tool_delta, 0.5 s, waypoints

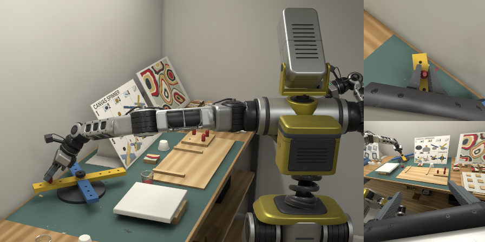R 530 602 1896, -94 34 -2, -6 -11 99, 110. L -470 788 1516, -61 79 -7, -11 0 99, 16. Base. Camera 877, 0 35 94, 100 -1 0

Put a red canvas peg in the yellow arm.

L496499505500500500484 B500500500
